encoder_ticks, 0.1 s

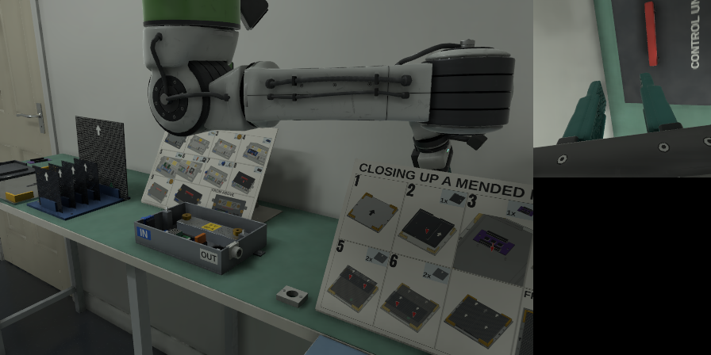R joints 56 94 -93 102 -108 70 109, 878 -46 174, 43 -4 -90, -78 -52 -35, 39. Torso joints 446. Base. Camera 145 -608 452, 44 85 -29, 89 -45 1
2685,3115,987,3205,820,2848,3285,39,446,0,0,2048

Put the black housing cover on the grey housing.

2685,3116,987,3206,820,2848,3287,39,446,13,-17,2048
